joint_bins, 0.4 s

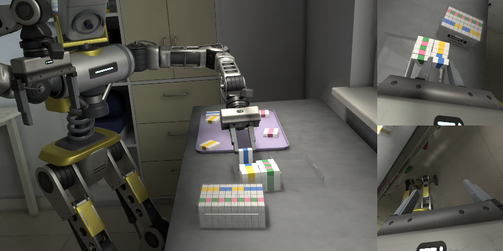R joints -6 113 33 114 -57 102 -144, 316 -342 308, 0 0 -100, 0 -100 0, 110. L joints 83 42 -95 95 -96 36 0, 555 75 97, 42 -56 -71, -80 -60 0, 37. Torso joints 366. Base. Camera 1012 -797 518, -56 76 -33, 82 57 -8

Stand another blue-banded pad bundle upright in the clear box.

128 128 128 128 128 128 128 255 122 120 127 118 125 123 127 85 128 128 128 128
